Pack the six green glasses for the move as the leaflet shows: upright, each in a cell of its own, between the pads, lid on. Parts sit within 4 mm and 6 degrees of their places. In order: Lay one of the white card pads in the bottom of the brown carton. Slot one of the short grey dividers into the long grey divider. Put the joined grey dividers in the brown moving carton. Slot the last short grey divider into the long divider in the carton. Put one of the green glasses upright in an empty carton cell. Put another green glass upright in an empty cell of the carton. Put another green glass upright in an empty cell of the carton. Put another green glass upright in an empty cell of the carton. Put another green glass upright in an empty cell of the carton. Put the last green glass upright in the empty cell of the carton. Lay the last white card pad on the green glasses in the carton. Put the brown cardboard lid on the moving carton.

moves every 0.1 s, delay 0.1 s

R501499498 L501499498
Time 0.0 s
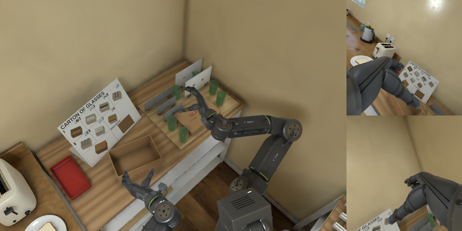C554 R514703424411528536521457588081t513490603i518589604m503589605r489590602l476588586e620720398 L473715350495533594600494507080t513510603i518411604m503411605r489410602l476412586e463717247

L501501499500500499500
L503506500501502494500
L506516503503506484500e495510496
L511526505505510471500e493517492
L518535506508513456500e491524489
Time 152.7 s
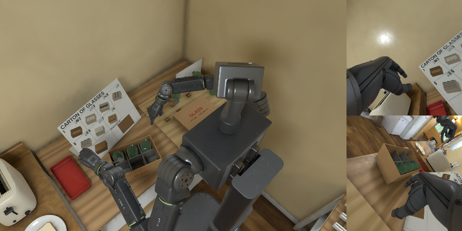C554 R483791464495600508436503423044t512501604i512577605m505536562r491534556l482533550e570730476 L408753388443570543557571458009t513476604i513445605m506463562r491466556l482467550e487757299

R527502561504518503500
R527501561504518504500
R527501561504517504500
R527501561504517503500e520494503
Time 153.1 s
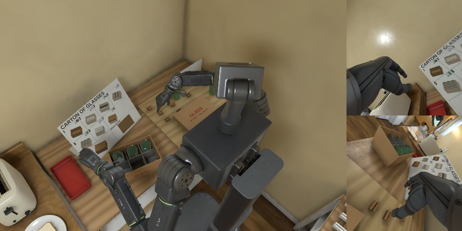C554 R491791485494599514421503438044t512501604i512577605m505536562r491534556l482533550e581729478 L408753388443570543557571458009t513476604i513445605m506463562r491466556l482467550e487757299

R526501561504518503500e516493503
R526501561504518503500
R526501560504517503500
R525501558504517503500
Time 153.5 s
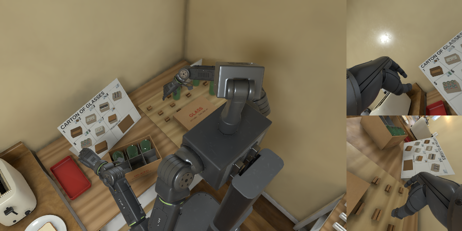C554 R501792506493598519410503456044t512501604i512577605m505536562r491534556l482533550e587727479 L408753388443570543557571458009t513476604i513445605m506463562r491466556l482467550e487757299

R522501551504515503500
R519501543503513503500
R514500532503509502500
R510500522502507501500
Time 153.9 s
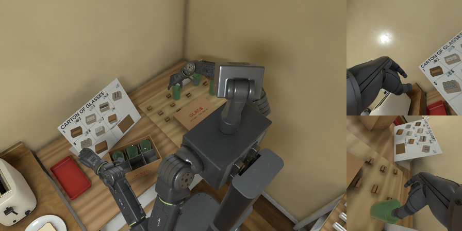C554 R508792524494597524404501473044t512501604i512577605m505536562r491534556l482533550e589727479 L408753388443570543557571458009t513476604i513445605m506463562r491466556l482467550e487757299

hold
hold
R501499500
hold
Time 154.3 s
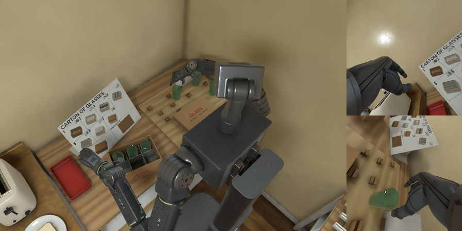C554 R511792530494597525402500479044t512501604i512577605m505536562r491534556l482533550e588728479 L408753388443570543557571458009t513476604i513445605m506463562r491466556l482467550e487757299

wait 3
R500499499
hold
hold
R500503498t500496500i500504500
R499507498
R499515498
R499520499
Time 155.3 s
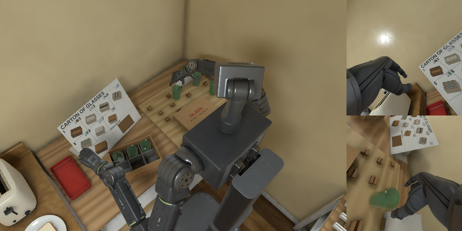C554 R511793530495597526402500479048t512498604i512580605m505536562r491534556l482533550e588728479 L408753388443570543557571458009t513476604i513445605m506463562r491466556l482467550e487757299

R500523499
R501523499
R501517498
R501511498
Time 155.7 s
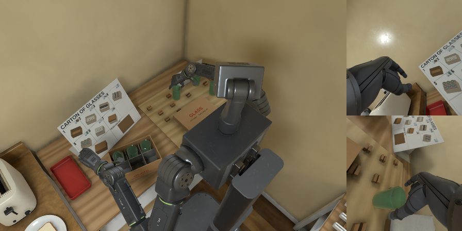C554 R510800530495597525402500479050t512497604i512581605m505536562r491534556l482533550e584732477 L408753388443570543557571458009t513476604i513445605m506463562r491466556l482467550e487757299

R501505499
hold
hold
hold
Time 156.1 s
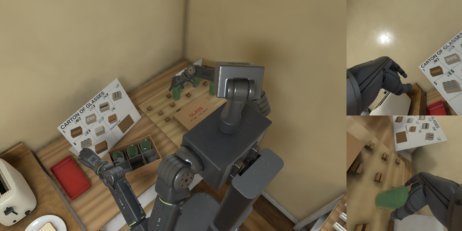C554 R510804530495597525402500479050t512497604i512581605m505536562r491534556l482533550e582733476 L408753388443570543557571458009t513476604i513445605m506463562r491466556l482467550e488757299

Rt500503500i500497500
Rt500505500i500495500
Rt500505500i500495500
Rt500505500i500495500
Rt500505500i500495500
Ri500495500
Rt500504500i500495500
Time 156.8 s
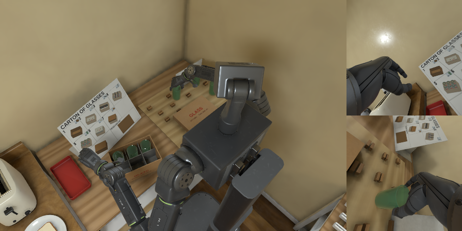C554 R510804530495597526402500479039t512504604i512573605m505536562r491534556l482533550e582733476 L408753388443570543557571458009t513476604i513445605m506463562r491466556l482467550e488757299

Rt500499500i500495500
Rt501500500i500499500
Rt501506500i501495500m500500499r500500499l501500499
Rt500513500i501491500m500500497r500500497l501500498
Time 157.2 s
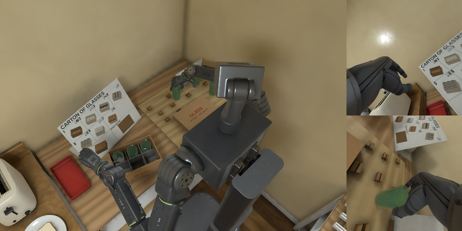C554 R510804530495597526402500479038t513503604i512570605m505536562r491534556l482532550e582733476 L408753388443570543557571458009t513476604i513445605m506463562r491466556l482467550e487757299

Rt500516500i501487499
Rm500500497l501500498
Rt501515499i501485498m500500497r500500498l501500498
Rr500500498
R501498499m500500497r500500498l500500498
R501495499r500500498l500500498
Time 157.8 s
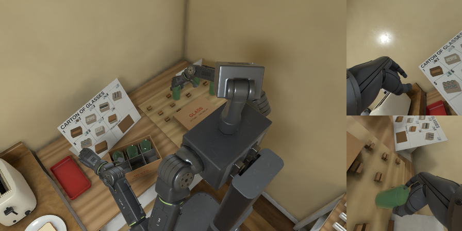C554 R510804530495597526402500479035t513506605i513569605m506537557r491534552l483533547e582733476 L408753388443570543557571458009t513476604i513445605m506463562r491466556l482467550e487757299

R501487499
R501478499t500514499i501486499m500500498r500500498l500501498e510487507
R500468497
R498459493500499501500
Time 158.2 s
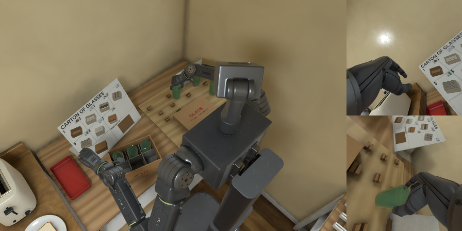C554 R510801530495596526402500479035t513506605i513569605m506537555r492534550l482533545e584731477 L408753388443570543557571458009t513476604i513445605m506463562r491466556l482467550e488757299

R495455486500497500500m500501498r500501499l500501499
R490454478500495500500
R485458467499492500500
R480462457499490500500
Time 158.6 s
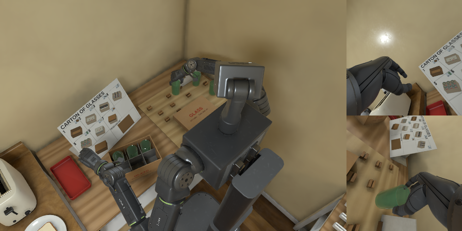C554 R509787527494596526403500476035t513506605i513569606m506537553r492534548l482534544e591725480 L408753388443570543557571458009t513476604i513445605m506463562r491466556l482467550e488757299

R477468449499489500500r500501499l500501499
R474471444500488500500e498490504
R473473442500487500500e493491504
R473474441499487500500e488492504
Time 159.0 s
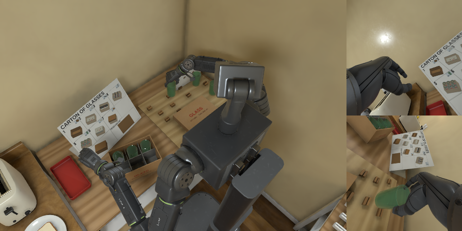C554 R501776512491596525406500465035t513506605i513569606m506538553r492535548l482535543e593721481 L408753388443570543557571458009t513476604i513445605m506463562r491466556l482467550e488757299

R473477440499486500500
R472481439499486500500
R471485439499487500500
R471489439499487500500
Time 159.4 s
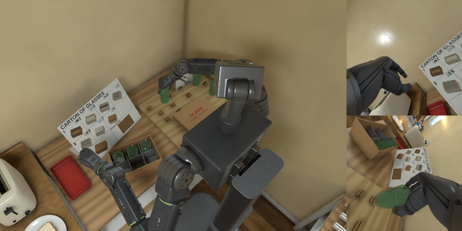C554 R491768492487596523413500451035t513506605i513569606m506538553r492535547l481535543e588719483 L408753388443570543557571458009t513476604i513445605m506463562r491466556l482467550e487757299

R471493438500487500500
R471496438500487501500
R472498437500487501500e463505493
R471498437499487501500e460504491
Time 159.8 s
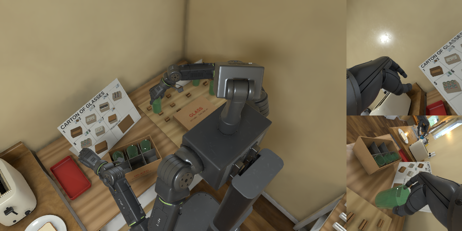C554 R480766472484597521421501439035t513506605i513569606m506538553r492535547l481535543e578721482 L408753388443570542557571458009t513476604i513445605m506463562r491466556l482467550e487757299

R471499438500487500500
R472499438500487500500
R472500438500487500500
R472501438499487501500
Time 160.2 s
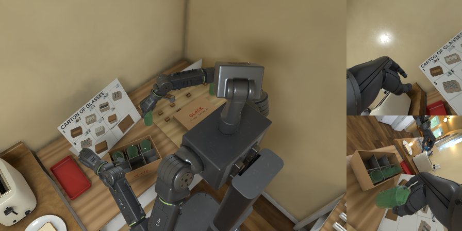C554 R470766451481597518431501427035t513506605i513569606m506538553r492535547l481535543e564722478 L408753388443571542557571458009t513476604i513445605m506463562r491466556l482467550e488757299

R472503438499487501500
R472505438500487501500
R472506438500487500500
R472507438500487500500e455503465
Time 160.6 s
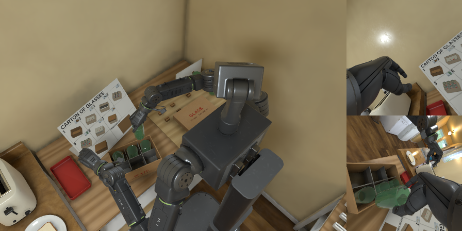C554 R459767430479597515443500418035t513506605i513569606m506538553r492535547l481535543e549725471 L408753387443571542557571458009t513476604i513445605m506463562r491466556l482467550e488757299

R472509439500488501500e457502462
R473509440500488501500e458496460
R475508445500489501500e462492461
R479507452500490501500e467493462
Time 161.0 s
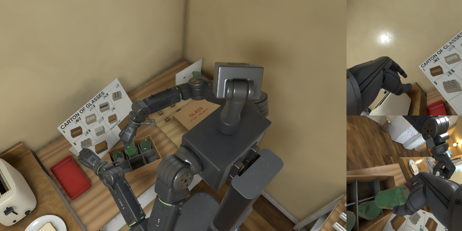C554 R449770409477597512456500410035t513506605i513569606m506538553r492535547l481535543e534725458 L408753387443571542557571458009t513476604i513445605m506463562r491466556l482467550e488757299

R483505462500492501500
R489504472500494501500
R494502483
R498500492
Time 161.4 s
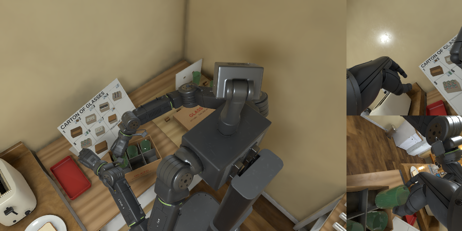C554 R441773395476597509466500406035t513506605i513569606m506538553r492535547l481535543e524723447 L408753387443571543557571458009t513476604i513445605m506463562r491466556l482467550e488757299

R500499497
hold
hold
hold
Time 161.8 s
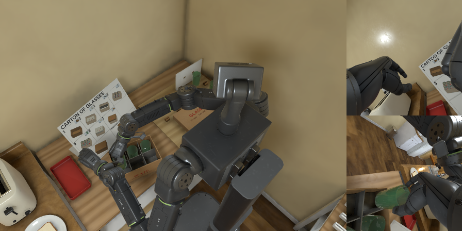C554 R440773393475597509467500406035t513506605i513569606m506538553r492535547l481535543e523724445 L408753388443570543557571458009t513476604i513445605m506463562r491466556l482467550e488757299

hold
hold
R503499501t499514499r500501499
R503499501500499500500
hold
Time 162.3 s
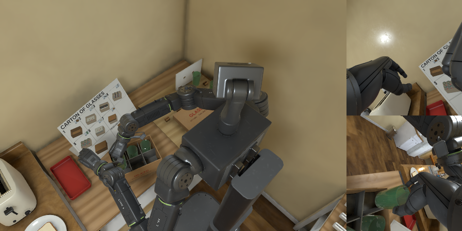C554 R440773393475596509467500406035t512506605i513569606m506538553r492536547l481535543e523724445 L408753387443570543557571458009t513476604i513445605m506463562r491466556l482467550e488757299

hold
hold
R502502500
R502506500
R503514500499501500500
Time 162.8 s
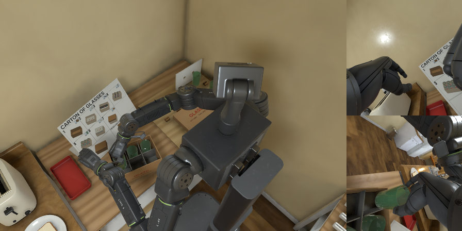C554 R441773393475597509468500405035t512506605i513570606m506538553r492536547l481535543e523724445 L408753387443570543557571458009t513476604i513445605m506463562r491466556l482467550e488757299

R503522500
R503530500
R502535500
R502539500500500501500
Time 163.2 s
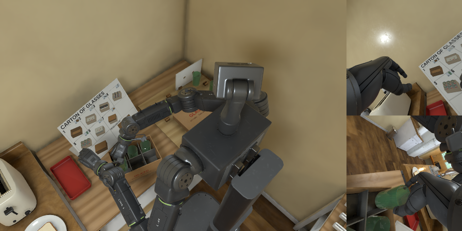C554 R441780393476597508467499406035t512506605i513570606m506538553r492536547l481535543e524728443 L408753387443571543557571458009t513476604i513445605m506463562r491466556l482467550e488757299

R502540499
R502539500
R502535500
R502528500t501514499
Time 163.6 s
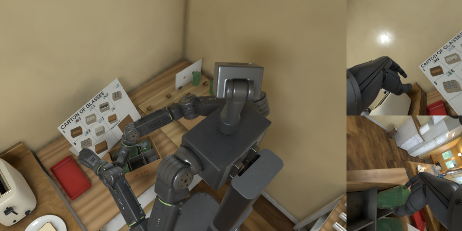C554 R441794393475597508467499406035t512506605i513570606m506538553r492536547l481535543e525734438 L408753387443571543557571458009t513476604i513445605m506463562r491466556l482467550e488757299

R502520500
R502513500
R502507500
hold
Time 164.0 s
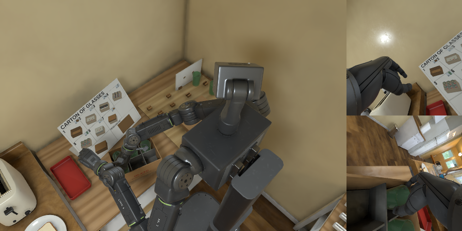C554 R441802393475597508467499406035t512506605i513570606m506538553r492536547l481535543e525737433 L408753387443571543557571458009t513476604i513445605m506463562r491466556l482467550e488757299

hold
hold
Rt501511500i501489499
Rt500504500i500496500
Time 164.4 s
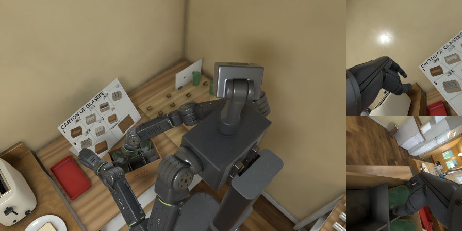C554 R441803393475597508467499406035t512506605i513570606m506538553r492536547l481535543e525738432 L408753387443570543557571458009t513476604i513445605m506463562r491466556l482467550e488757299

Rt500499500i500501500
Rt500499500
Rt500498500i500502500
Rt500498500i500502500
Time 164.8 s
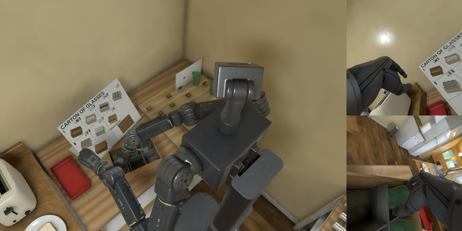C554 R441803393475597508467499406038t512504605i513571606m506538553r492536547l481535543e525738432 L408753387443570543557571458009t513476604i513445605m506463562r491466556l482467550e488757299

Rt500496500i500506500m500500502r500499501l500500501
Ri500507500m500499505
Rt500499500i500508499m500498506r500499504l501498504
Rm500499506l501498505
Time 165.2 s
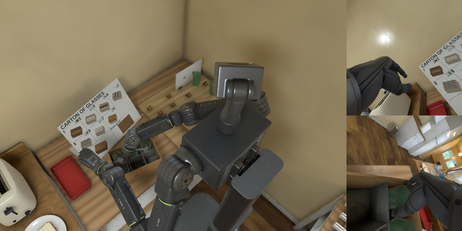C554 R441803394475597508467499406043t512501605i512575606m506537554r492535547l481535543e525738432 L408753387443570543557571458009t513476604i513445605m506463562r491466556l482467550e488757299

Ri500505499m500500505r500499506
hold
Ri501504499r500499504l500500501
Rm500500501l500500501
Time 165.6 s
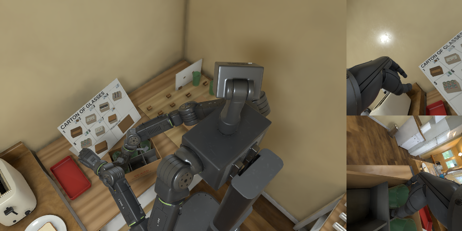C554 R441803394475597508467499406043t512501605i512578605m506536561r492534552l482533548e525738432 L408753388443571543557571458009t513476604i513445605m506463562r491466556l482467550e488757299

Rl500500501
Rl500500501
Rl500500501
R502498499
R502495499i500502500
R502489499e498494507
R502482500i500501500e498491512
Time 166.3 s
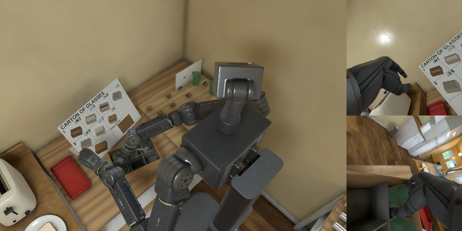C554 R441803394475597508467499406044t512501605i513579605m506536562r492534555l482533550e525738432 L408753387443570543557571458009t513476604i513445605m506463562r491466556l482467550e488757299

R505476503500501500500
R509472509499503500500i500498500
R516473517499506500500
R523477526498510500500
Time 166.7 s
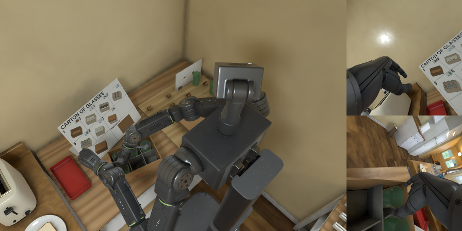C554 R442796394475596508465499406044t512501605i513580605m506536562r492534555l482533550e526735439 L408753387443570543557571458009t513476604i513445605m506463562r491466556l482467550e488757299

R531484535497514499500
R538491543497517499500
R543496548497519499500e547501548
R546500550497520499500e552501544
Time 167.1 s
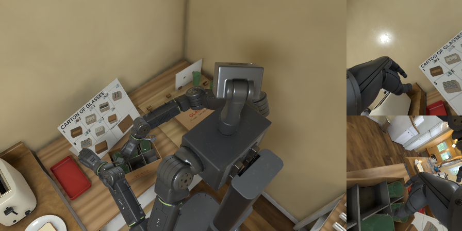C554 R451790405476597509452497412044t512501605i513578605m506536562r492534555l482533550e536734454 L408753387443570543557571458009t513476604i513445605m506463562r491466556l482467550e487757299

R546501551496520499500
R547501552496520498500
R546501553496521498500
R547501553497521499500
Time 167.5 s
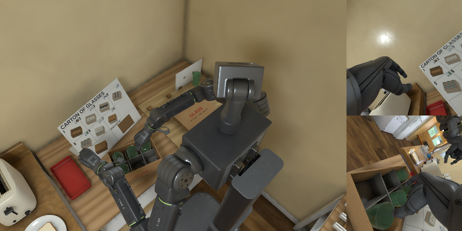C554 R464790419479597511436494424044t512501605i513578605m506536562r492534555l482533550e554734468 L408753388443570543557571458009t513476604i513445605m506463562r491466556l482467550e488757299

R546502553497521499500
R547502552497521499500
R546501552497521499500
R546501552497520499500
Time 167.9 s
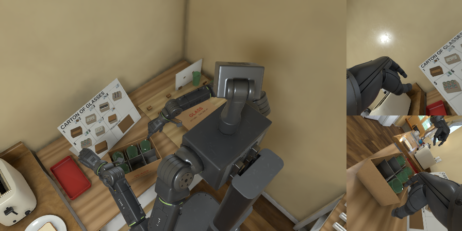C554 R482790439483598511417492444044t512501605i513578605m506536562r492534555l482533550e575735474 L408753388443570543557571458009t513476604i513445605m506463562r491466556l482467550e488757299

R546502552497520498500
R546502552497520498500
R545501552497521499500
R546501552497521499500
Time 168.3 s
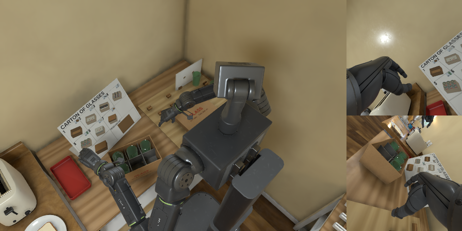C554 R497790456487599511406491466044t512501605i513578605m506536562r492534555l482533550e595731476 L408753388443570543557571458009t513476604i513445605m506463562r491466556l482467550e488757299

R545500552498521499500
R545500552498521499500e539478498
R545501551497520499500
R545500552497520499500
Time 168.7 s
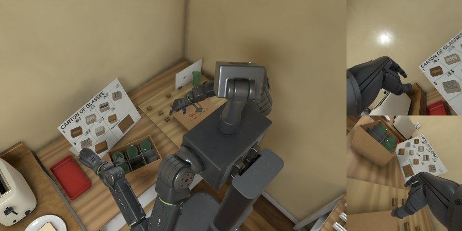C554 R513791474491599510401492490044t512501605i513578605m506536562r492534555l482533550e610725475 L408753388443570543557571458009t513476604i513445605m506463562r491466556l482467550e487757299

R545501552497520499500
R545501552497521499500
R545500551497521499500
R546500551497521499500
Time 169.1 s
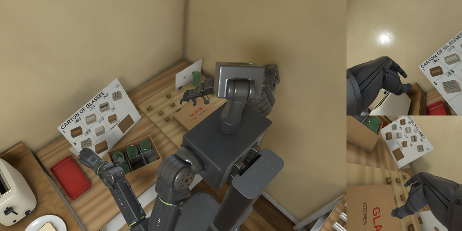C554 R528791491494599508401492514044t512501605i513578605m506536562r492534555l482533550e620718474 L408753388443570543557571458009t513476604i513445605m506463562r491466556l482467550e487757299

R546500552498521499500
R545500552498521499500
R545500552498521499500
R545500552497520499500
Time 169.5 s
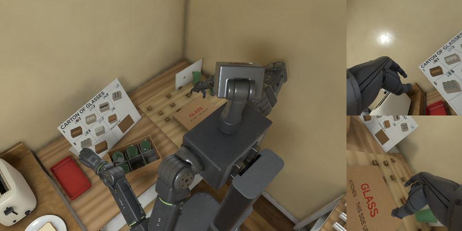C554 R542792507496600506407494535044t512501605i513578605m506536562r492534555l482533550e626713472 L408753388443570543557571458009t513476604i513445605m506463562r491466556l482467550e487757299

R545500551497520499500
R545500551497520498500
R541500547498519498500
R536500541498517499500
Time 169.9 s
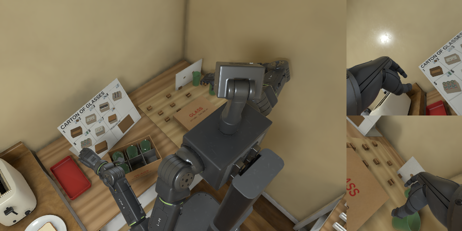C554 R559792526498600502419497559044t512501605i513578605m506536562r492534555l482533550e628711471 L408753388443570543557571458009t513476604i513445605m506463562r491466556l482467550e487757299

R528500533499513499500
R521500523500510499500
R513500514500506499500
R507499507
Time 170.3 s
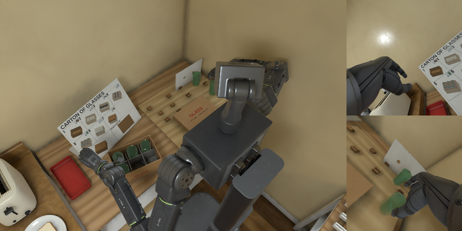C554 R570792538499600500430500572044t512501605i513578605m506536562r492534555l482533550e627712472 L408753388443570543557571458009t513476604i513445605m506463562r491466556l482467550e487757299

hold
hold
hold
hold
hold
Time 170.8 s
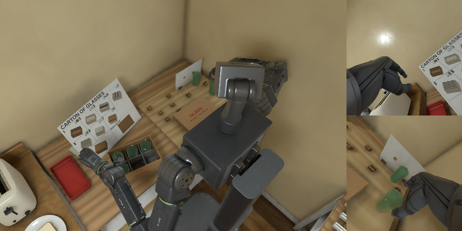C554 R572792540500600500432500573044t512501605i513578605m506536562r492534555l482533550e626712472 L408753388443570543557571458009t513476604i513445605m506463562r491466556l482467550e487757299

R499499498
R498499498
hold
R499499498
hold
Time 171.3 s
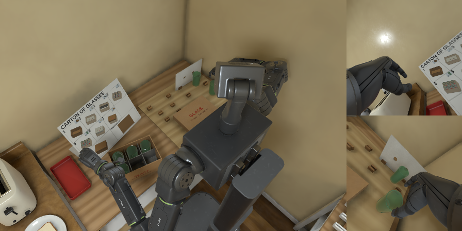C554 R571792540500600500432500573044t512501605i513578605m506536562r492534555l482533550e626712472 L408753388443570543557571458009t513476604i513445605m506463562r491466556l482467550e487757299

hold
R500502499t500498500i500501501
R500507499500501500500t500496500i500503501
R500514499i500503500
R500520500e491509502
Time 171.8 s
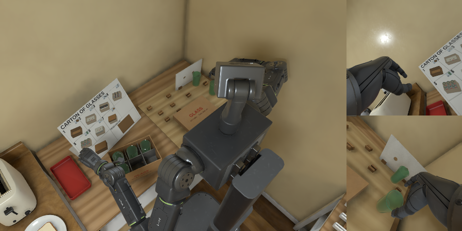C554 R571793540500600500432500574046t512499605i513580606m506536562r492534555l482533550e626712472 L408753388443570543557571458009t513476604i513445605m506463562r491466556l482467550e487757299

R501523500e489511503
R500522499
R501517499
R500511499
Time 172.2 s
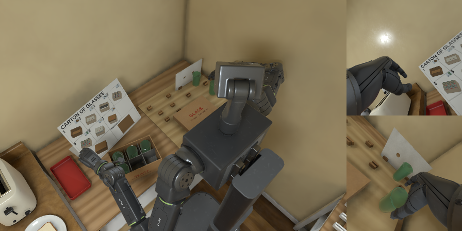C554 R571801540500600500433500574049t512497605i513582605m506536562r492534555l482533550e623716473 L408753388443570542557571458009t513476604i513445605m506463562r491466556l482467550e487757299

R501505499
hold
hold
hold
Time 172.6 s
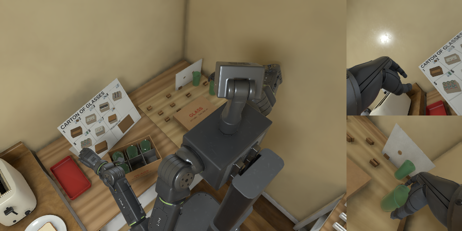C554 R571804540500600500433500574049t512497605i513582605m506536562r492534555l482533550e622718473 L408753388443570543557571458009t513476604i513445605m506463562r491466556l482467550e487757299

Rt500504500i500494500
hold
Rt500504500i500495500
Rt500504500i500494500
Rt500504500i500494500
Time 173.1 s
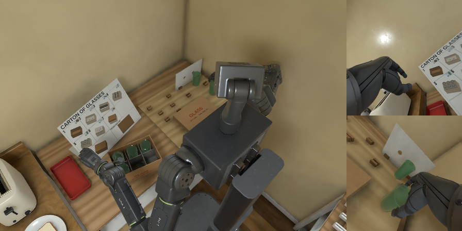C554 R571804540500600500433500574042t512501605i513576605m506536562r492534555l482533550e622718473 L408753388443570543557571458009t513476604i513445605m506463562r491466556l482467550e487757299

Ri500494500
Rt500503500i500494500
Rt500499500i500499500
Rt500504500i500495500
Rt501510500i501490500m500500498r500500498l501500498
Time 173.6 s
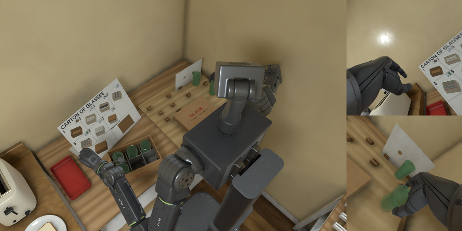C554 R571804540500600500433500574037t512504605i512571605m506536562r492534555l482533550e622718473 L408753388443570543557571458009t513476604i513445605m506463562r491466556l482467550e487757299

Rt501514500i501486499m500500497
Rr500500497
Rt501514499i501485498m500500497l500500498
Rm500500497r500500498
Rr500500498l500500498
Rt500514499m500500497r500500498l500500498
